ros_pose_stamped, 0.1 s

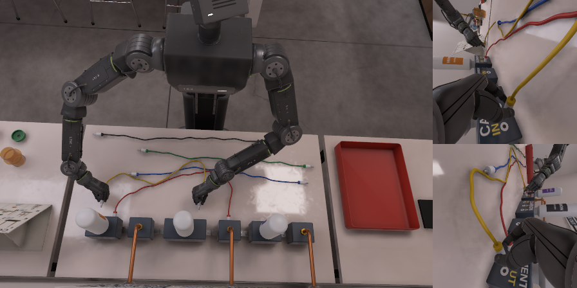R 430 -419 49, 61 0 -79, 1 100 1, 5, tips 12 26 105, 13 50 105, 6 38 53, -8 36 47, -18 35 42. L 426 -7 48, 61 2 -79, -3 100 0, 3, tips 12 -29 105, 13 -53 106, 6 -37 53, -8 -34 48, -18 -34 44. Base. Camera 723 -6 1381, -40 4 -92, -3 100 6
right_pose: {position: {x: 0.4301, y: -0.4191, z: 0.0487}, orientation: {x: 0.004, y: 0.946, z: 0.003, w: 0.323}}
right_gripper: {position: 0.0055}
right_thumb: {thumb_x: 0.0124, thumb_y: 0.0259, thumb_z: 0.1047}
right_index: {index_x: 0.0131, index_y: 0.0499, index_z: 0.1052}
right_middle: {middle_x: 0.0056, middle_y: 0.0380, middle_z: 0.0529}
right_ring: {ring_x: -0.0080, ring_y: 0.0358, ring_z: 0.0472}
right_little: {little_x: -0.0183, little_y: 0.0352, little_z: 0.0423}
left_pose: {position: {x: 0.4261, y: -0.0069, z: 0.0482}, orientation: {x: -0.015, y: 0.947, z: 0.005, w: 0.321}}
left_gripper: {position: 0.0032}
left_thumb: {thumb_x: 0.0124, thumb_y: -0.0293, thumb_z: 0.1052}
left_index: {index_x: 0.0130, index_y: -0.0527, index_z: 0.1057}
left_middle: {middle_x: 0.0058, middle_y: -0.0373, middle_z: 0.0531}
left_ring: {ring_x: -0.0083, ring_y: -0.0344, ring_z: 0.0477}
left_little: {little_x: -0.0183, little_y: -0.0340, little_z: 0.0435}
base: {forward: 0.0000, left: 0.0000, turn_left: 0.000}

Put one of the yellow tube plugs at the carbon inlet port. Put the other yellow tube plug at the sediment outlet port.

right_pose: {position: {x: 0.4594, y: -0.4192, z: 0.0419}, orientation: {x: 0.006, y: 0.948, z: 0.001, w: 0.319}}
right_gripper: {position: 0.0000}
right_thumb: {thumb_x: 0.0133, thumb_y: 0.0343, thumb_z: 0.1018}
right_index: {index_x: 0.0140, index_y: 0.0421, index_z: 0.1024}
right_ring: {ring_x: -0.0081, ring_y: 0.0360, ring_z: 0.0471}
right_little: {little_x: -0.0181, little_y: 0.0353, little_z: 0.0422}
left_pose: {position: {x: 0.4559, y: -0.0042, z: 0.0422}, orientation: {x: -0.016, y: 0.947, z: 0.007, w: 0.319}}
left_gripper: {position: 0.0000}
left_thumb: {thumb_x: 0.0138, thumb_y: -0.0428, thumb_z: 0.1006}
left_index: {index_x: 0.0146, index_y: -0.0415, index_z: 0.1030}
left_middle: {middle_x: 0.0058, middle_y: -0.0374, middle_z: 0.0531}
left_ring: {ring_x: -0.0083, ring_y: -0.0345, ring_z: 0.0474}
left_little: {little_x: -0.0180, little_y: -0.0340, little_z: 0.0435}
